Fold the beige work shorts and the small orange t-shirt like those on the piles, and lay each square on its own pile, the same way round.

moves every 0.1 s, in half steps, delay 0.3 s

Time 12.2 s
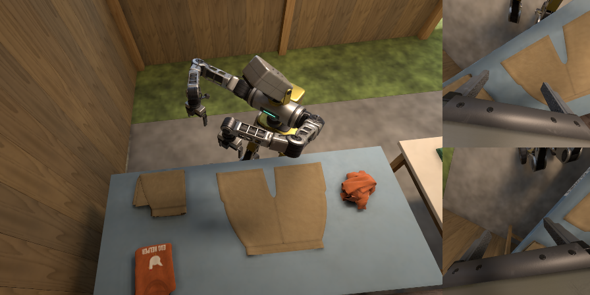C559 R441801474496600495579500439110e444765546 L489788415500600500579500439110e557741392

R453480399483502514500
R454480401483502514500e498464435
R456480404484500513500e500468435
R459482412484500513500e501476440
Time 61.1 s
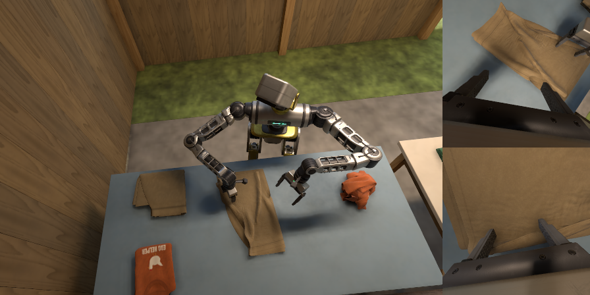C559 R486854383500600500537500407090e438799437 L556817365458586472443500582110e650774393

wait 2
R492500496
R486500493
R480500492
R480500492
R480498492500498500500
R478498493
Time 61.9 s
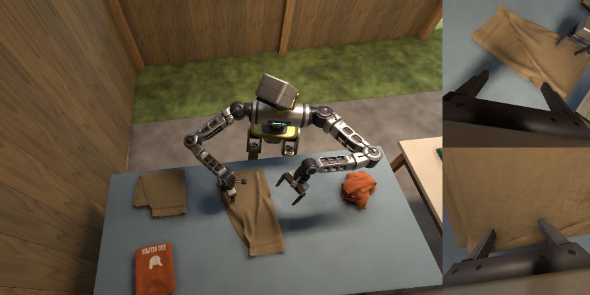C559 R485854383500600500537500407090e438798437 L556817365458586472443500582110e650773393

R477500491
R479500490
R479498490
R477498491
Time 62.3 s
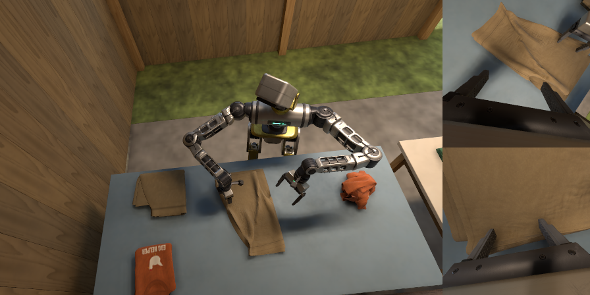C559 R480854381500600500538500407090e437797439 L556817365458586472443500582110e650773393

R477498491
R476498489
R475498490
R475498490
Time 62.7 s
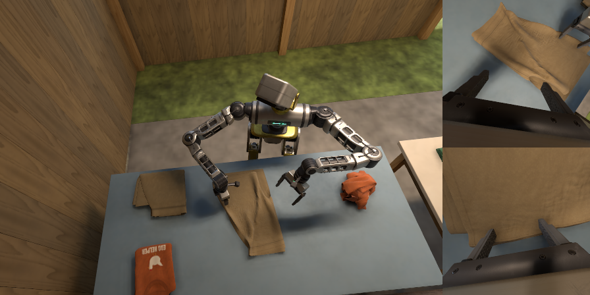C559 R475854379500600500538500407090e436797439 L556817365458586472443500582110e650773393

R473492489
R470484486
R468472488
R468462488
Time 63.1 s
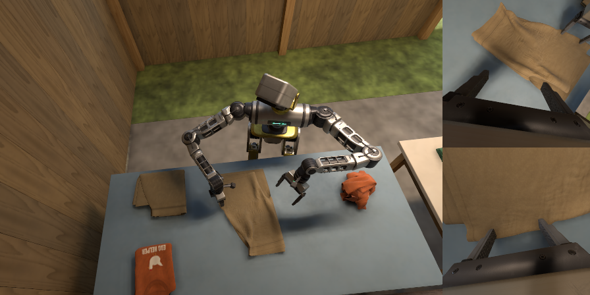C559 R470853377500600500538500407090e436796440 L556817365458586472443500582110e650773393

R471456488501504497500
R476454489502506496500
R479448490503508493500
R482440490503512493500
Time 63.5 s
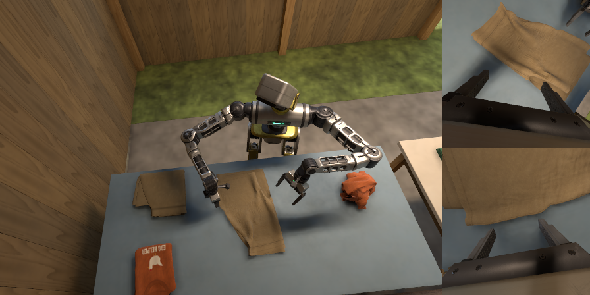C559 R464849374500600500538500407090e435793440 L556817365458586472443500582110e650773393

R484436494503514493500
R488436496503512493500
R492460498501506494500
R497488499501502497500
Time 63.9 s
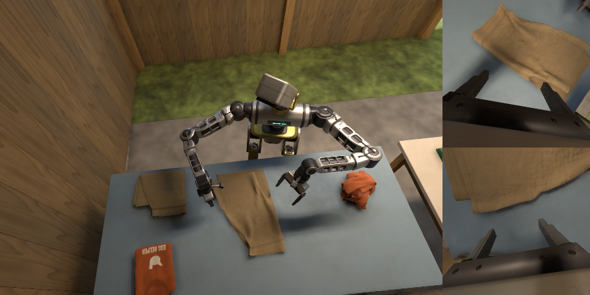C559 R458838372504600501533500405090e434790439 L556817365458586472443500582110e650774393

hold
hold
R502502503501500502460 L490504511502494499460
R504504507499500503460 L480506520505486497460
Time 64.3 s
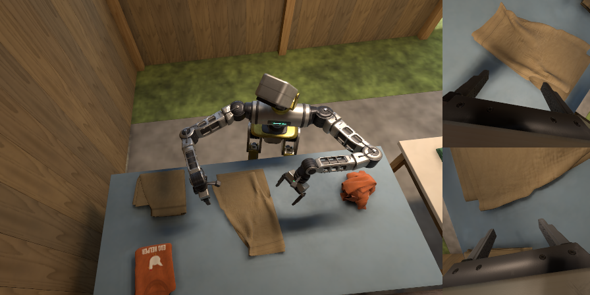C559 R456827371509600502526500403090e434787439 L556817365458586472443500582110e650774393

R504508509499500503466 L474508526507484496460
R504508509 L474510529507482496483
R507508510 L470512531508478495500
R505508511498502501500 L469514533508478495500
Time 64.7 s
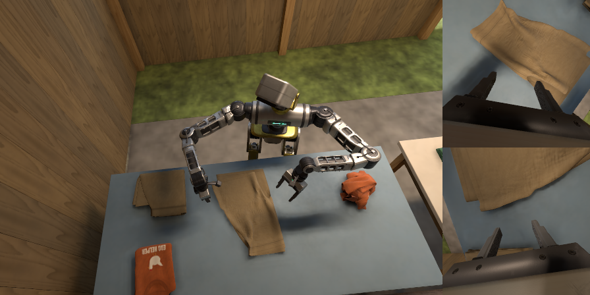C559 R456827372508600502526500403050e434787439 L554817367461587471439499579069e647773392

R506510513499502503500 L468514535509476496500
R506510513499502503500 L466516536511474495500
R507512514499500503500 L466518536512474492500
R505514516499500503500 L466520539512474492500
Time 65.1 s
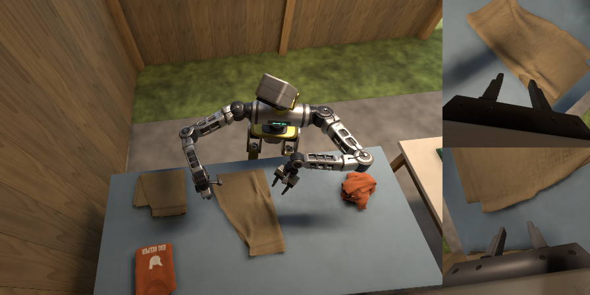C559 R458829374507600502525500403045e433788441 L548820374469590471427497568052e637772387

R505514516499502503500 L466520539511472495500
R507514517499502503500 L468522538511470495500
R507516517499500503500 L469522537512470492500
R507516517499502503500 L471524536513470491500e438506497
